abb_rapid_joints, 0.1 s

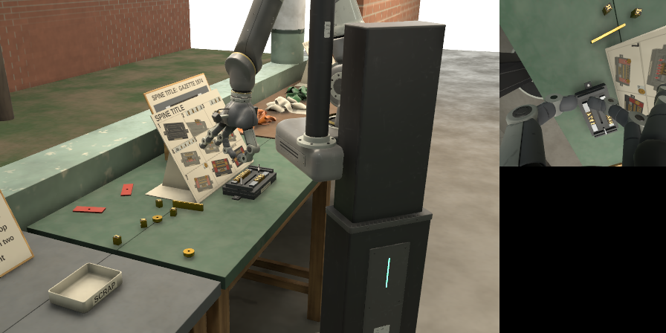R joints -33 14 9 144 -4 22 11, 303 232 945, 1 8 -100, 92 40 4, 15, tips 0 -21 158, 30 125 157, 0 18 160, -30 125 157. Torso joints 817. Base. Camera -1080 676 1462, 88 -31 -35, -33 -94 0
MoveAbsJ [-32.6,13.9,9.3,143.6,-3.7,22.1,10.7], vmax, fine, tool0;
g_MoveTo 15.3;
Set_thumb [0.0,-20.8,157.7];
Set_index [30.3,124.7,156.9];
Set_middle [0.0,17.8,160.1];
Set_ring [-30.3,124.7,156.8];
Set_torso [816.6];
Set_base [0.0,0.0,0.0];

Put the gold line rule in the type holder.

MoveAbsJ [-26.3,15.7,17.8,140.6,-6.0,26.8,-11.5], vmax, fine, tool0;
g_MoveTo 15.2;
Set_thumb [0.0,-20.5,157.6];
Set_index [30.3,125.0,156.4];
Set_middle [0.0,17.7,160.2];
Set_ring [-30.3,125.1,156.4];
